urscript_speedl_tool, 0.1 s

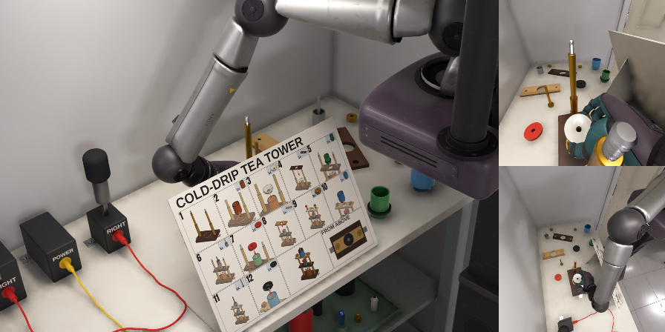R -100 1056 1380, -9 83 55, 99 1 15, 35, tips 16 11 125, 15 77 125, 6 45 63, -10 43 56, -22 41 51. Base. Camera 1170, -3 59 81, 100 5 0

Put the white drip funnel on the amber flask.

speedl(in_tool([-0.011, 0.005, 0.018, 0.02, 0.04, -0.04]), a=5)
rq_move(202)
set_thumb([0.000, 0.000, 0.000])
set_index([0.000, 0.000, 0.000])
set_middle([0.000, 0.000, 0.000])
set_ring([0.000, 0.000, 0.000])
set_little([0.000, 0.000, 0.000])
set_base([0.000, 0.000, 0.00])
